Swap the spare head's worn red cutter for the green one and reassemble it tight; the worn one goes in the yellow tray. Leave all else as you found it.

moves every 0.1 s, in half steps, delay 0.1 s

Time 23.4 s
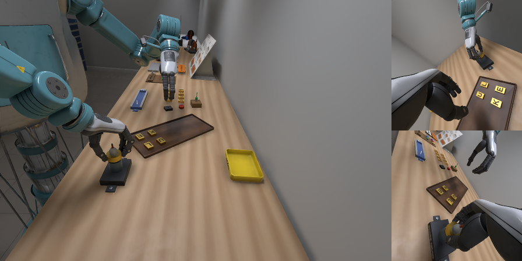C532 R454587354500600500569500572030t515525624i522570625m504570625e405487299 L482563410500600500473500596033t515478625i521430625m504429625e442548486

R503498503502480500500t500516496i499491498m500495499e512488524
R503498503502480500500t500515496e506500509
R500500500498480500500i499492498m500496499e501506498
R500500500498480500500t500515497
R500500500500480500500
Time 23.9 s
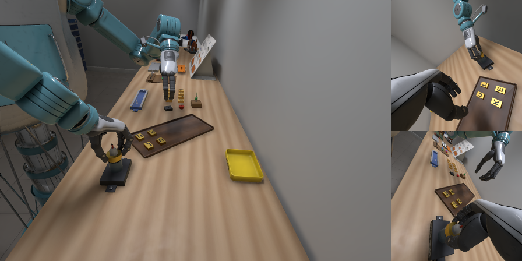C532 R454587354500600500554500584031t516524624i522570625m504570625e407484304 L482563410500600500473500596033t515478625i521430625m504429625e442548486

R500500500500480500500t500516496i499490497
R500500502500480500500
R500500502500476500500t500515496i499490498
R501498504502446500500t500516496e506534499
R501498504502410500500t500517495m501495498e510566498
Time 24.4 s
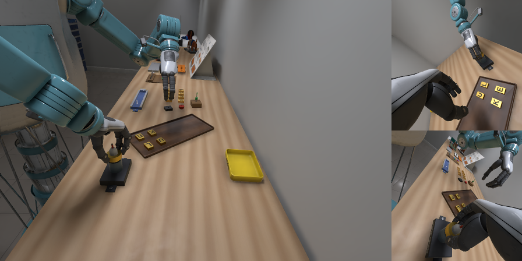C532 R454587354500600500535500594031t515524624i521570625m504570625e408485305 L482563410500600500473500596033t515478625i521430625m504429625e442548486

R502500501500390500500e515592511
R502500501498386500500e522596536
R502500501498386500500e525590564
R502500501500388500500t500519495i500490497e529578588
R502500501500402500500i500489497e523560591
